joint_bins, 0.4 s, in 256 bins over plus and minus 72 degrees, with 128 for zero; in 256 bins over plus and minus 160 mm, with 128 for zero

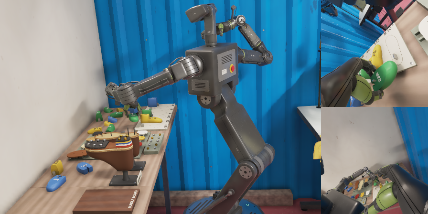R joints 131 117 -57 139 -21 71 -116, 130 -207 486, -11 91 -40, 98 16 8, 96, tips 15 -12 123, 21 106 124, 4 106 125, -13 107 122, -28 104 102. L joints 65 50 -74 84 116 -75 -114, 472 194 65, 28 -24 -93, 66 75 1, 41, tips 16 -18 124, 24 -76 125, 6 -73 125, -11 -42 56, -22 -42 51. Torso joints 460. Base. Camera -925 1642 694, 60 -74 -29, -79 -61 -9

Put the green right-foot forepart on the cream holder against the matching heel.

128 128 128 128 128 128 128 255 128 128 128 128 128 128 128 128 128 128 128 128 128 128 128 131 134 127 156 113 152 176 70 128 128 128 128 128 128 128 128 128 128 128 128 128 128 128 128 128 128 128
